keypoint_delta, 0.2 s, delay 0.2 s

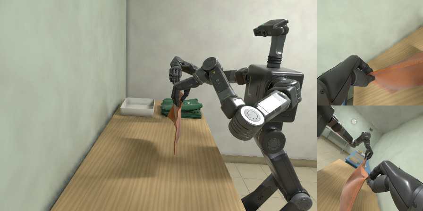R 131 285 1419, -4 82 -57, -6 -57 -82, 0, tips 16 48 121, 16 60 125, 4 56 124, -12 53 122, -28 55 109. L 104 303 1056, -16 98 6, 98 17 -4, 0, tips 15 -40 125, 21 -52 126, 6 -49 126, -13 -47 121, -28 -49 109. Base. Camera 678, 1 29 96, 100 -5 0

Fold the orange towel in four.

R499511503498499501498499501t504526485i503478491m500493496r500500500l500500500 L499493501499500487499500487t506460476i498524488m499513492r500500500l500499500 B500500500
